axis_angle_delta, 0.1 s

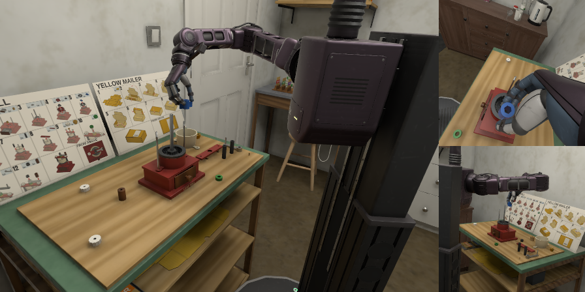R 419 -201 286, -38 12 -92, 66 73 -18, 25, tips 11 10 105, 20 47 104, 5 49 104, -8 36 47, -18 35 43. Base. Camera 290 607 523, 1 -90 -43, -100 -4 5

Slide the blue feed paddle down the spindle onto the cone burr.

position: 3.9 3.1 2.2; rotation: -0.58 0.01 -0.82 2.4; gripper: 1.0; thumb: 0.1 0.8 -0.1; index: -0.1 -0.3 -0.1; middle: 0.0 -0.3 -0.1; ring: 0.0 -0.1 0.0; little: 0.0 0.0 0.0
base: 0.0 0.0 0.0
